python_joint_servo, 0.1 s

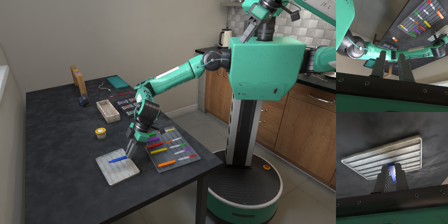R joints 18 65 -13 107 40 -94 72, 548 -588 63, 28 -41 -87, 83 56 0, 14. L joints 111 4 -59 92 125 -90 -17, 350 -148 491, -26 -43 -87, 87 -50 -1, 24. Torso joints 553. Camera 1216 -300 638, -87 -15 -48, -15 99 -3
right.servo_j([0.307, 1.139, -0.224, 1.859, 0.690, -1.638, 1.264])
right.gripper.move(0.014)
left.servo_j([1.938, 0.072, -1.035, 1.610, 2.187, -1.578, -0.292])
left.gripper.move(0.024)
torso.move(0.553)

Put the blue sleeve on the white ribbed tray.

right.servo_j([0.297, 1.135, -0.226, 1.841, 0.683, -1.614, 1.257])
right.gripper.move(0.000)
left.servo_j([1.938, 0.071, -1.035, 1.609, 2.187, -1.578, -0.293])
